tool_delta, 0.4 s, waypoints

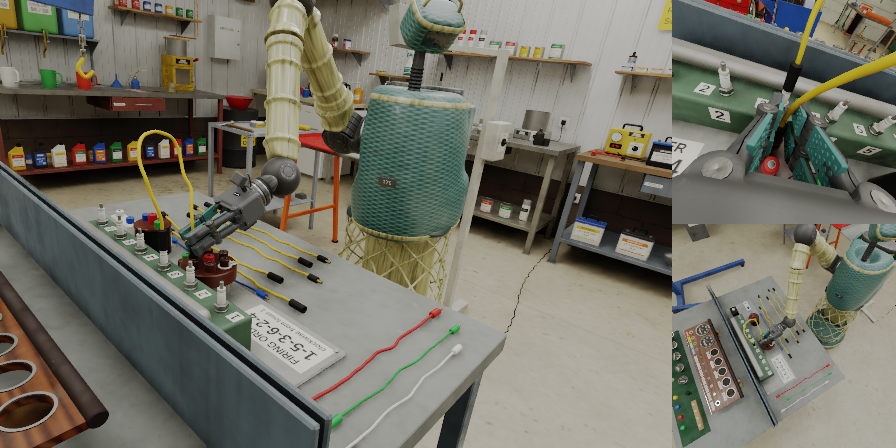R -237 336 763, -61 44 -66, -74 0 68, 12. Base. Camera 467, 4 34 94, 99 -11 0

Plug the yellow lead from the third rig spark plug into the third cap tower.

R485499507500498500488 B500500500
